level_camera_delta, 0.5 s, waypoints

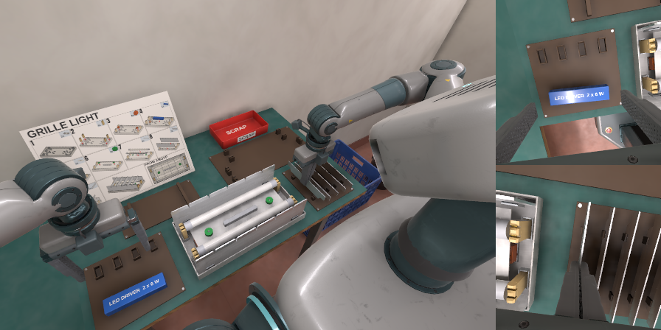R 223 683 566, 0 100 0, 84 0 54, 1. L -277 567 232, 0 100 0, 86 0 51, 128. Base. Camera 734, 2 73 68, 100 -3 0

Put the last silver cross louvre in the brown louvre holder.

R500519501500501500499 L500500500 B500500500
